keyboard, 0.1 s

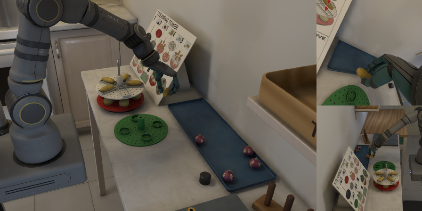R 33 512 926, 0 100 0, 98 0 -22, 20, tips 12 23 105, 18 55 106, 3 56 105. Base. Camera 639, 0 53 85, 100 -1 0

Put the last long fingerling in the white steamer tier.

> a15 r2 w9 q4 x15
